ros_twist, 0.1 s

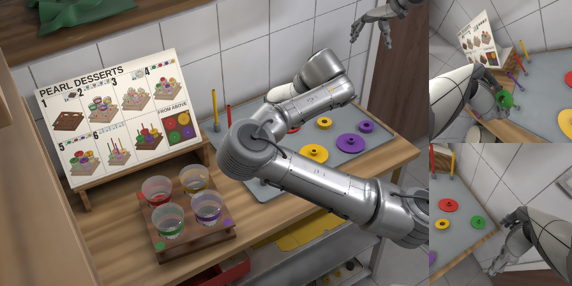R 674 -273 246, 0 0 -100, 94 34 0, 104, tips 9 -10 133, 25 112 135, 6 113 135, -11 113 131. L 554 213 242, 0 0 -100, -76 -65 0, 27, tips 13 -19 134, 17 -76 135, 7 -47 74, -10 -45 66. Base. Camera -228 864 1112, 64 -36 -68, -55 -83 -8

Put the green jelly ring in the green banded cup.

right_twist: {linear: {x: 0.000, y: 0.000, z: 0.000}, angular: {x: 0.00, y: 0.00, z: 0.00}}
right_gripper: {position: 0.104}
right_thumb: {thumb_x: 0.000, thumb_y: 0.000, thumb_z: 0.000}
right_index: {index_x: 0.000, index_y: 0.000, index_z: 0.000}
right_middle: {middle_x: 0.000, middle_y: 0.000, middle_z: 0.000}
right_ring: {ring_x: 0.000, ring_y: 0.000, ring_z: 0.000}
left_twist: {linear: {x: 0.020, y: 0.067, z: 0.012}, angular: {x: 0.00, y: 0.00, z: 0.00}}
left_gripper: {position: 0.012}
left_thumb: {thumb_x: 0.000, thumb_y: 0.000, thumb_z: 0.000}
left_index: {index_x: 0.000, index_y: 0.000, index_z: 0.000}
left_middle: {middle_x: 0.000, middle_y: 0.000, middle_z: 0.000}
left_ring: {ring_x: 0.000, ring_y: 0.000, ring_z: 0.000}
cmd_vel: {linear: {x: 0.000, y: 0.000}, angular: {z: 0.00}}
